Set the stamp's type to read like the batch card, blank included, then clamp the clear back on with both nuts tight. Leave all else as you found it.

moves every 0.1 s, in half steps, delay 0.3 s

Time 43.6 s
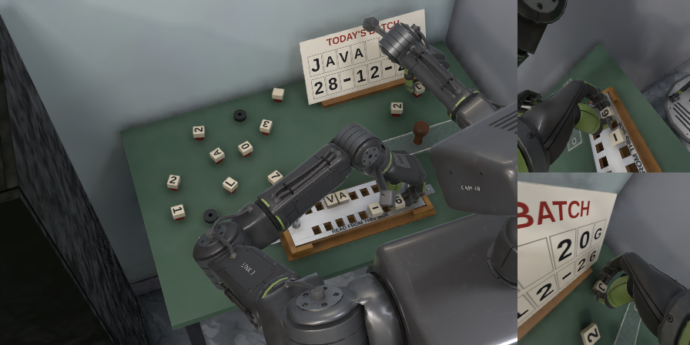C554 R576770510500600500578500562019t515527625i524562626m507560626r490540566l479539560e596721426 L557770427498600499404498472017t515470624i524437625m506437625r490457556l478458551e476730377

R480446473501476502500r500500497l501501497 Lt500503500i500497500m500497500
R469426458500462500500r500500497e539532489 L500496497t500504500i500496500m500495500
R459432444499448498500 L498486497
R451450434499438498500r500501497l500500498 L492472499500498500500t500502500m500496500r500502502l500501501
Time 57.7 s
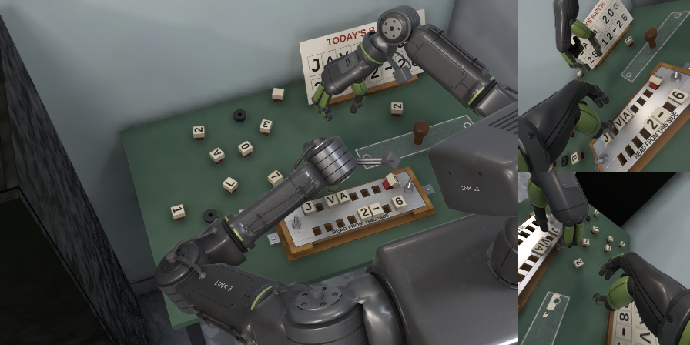C554 R529750473500600500401500484038t515520624i524574625m506573625r490540566l479539559e605719429 L521759435500600500495500400035t514478624i524428625m506428625r490460566l479461560e462727366

L415494563502554499500e488454521
L418496560500552500500e504460536
L424498556501552502500
L432500550503550500500
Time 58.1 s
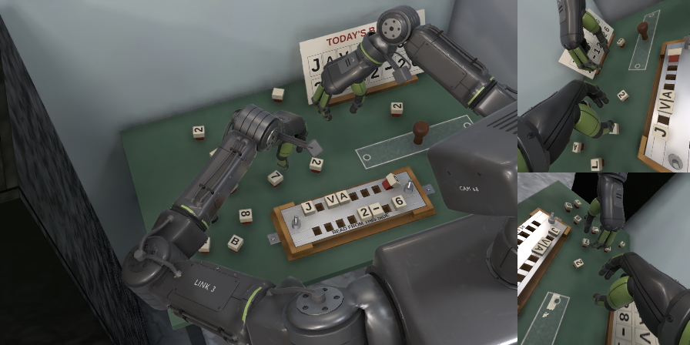C554 R529750473500600500401500484038t515520624i524574625m506573625r490540566l479539559e605719429 L502758449500600499452499412035t514478624i524428625m506428625r490460566l479461560e452717363

L444510539503540500500
L462524526501528502500
L479532513501516502500
L494530502501506502500
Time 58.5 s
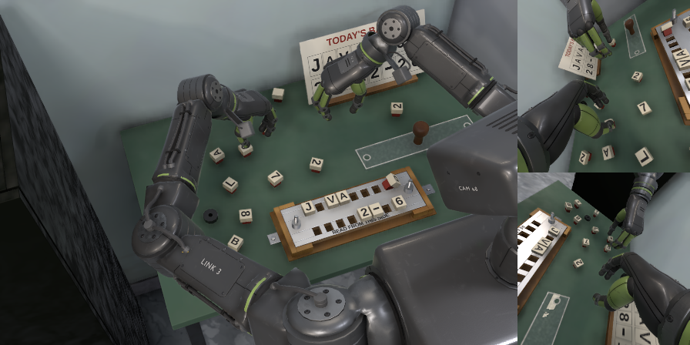C554 R528750473500600500401500484038t515520624i524574625m506573625r490540566l479539559e605719429 L485759461501600499423500436035t514478624i524428625m506428625r490460566l479461560e456710373

L500518497
L500504497
hold
hold
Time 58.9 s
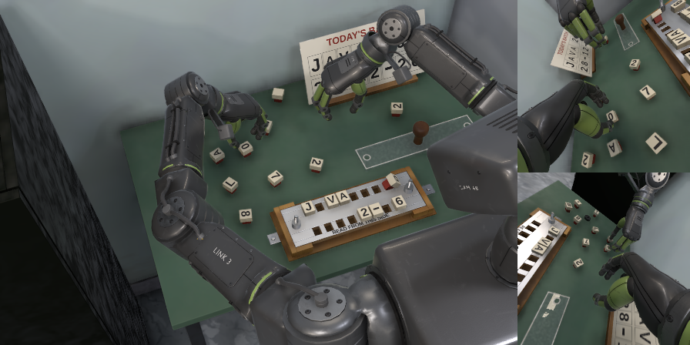C554 R529750473500600500401500484038t515520624i524574625m506573625r490540566l479539559e605719429 L481766464500600500417500444035t514478624i524428625m506428625r490460566l479461560e463710379

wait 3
L503496498
hold
hold
L500500500500502500500
L498502501
L498502501500502500500
L497504500
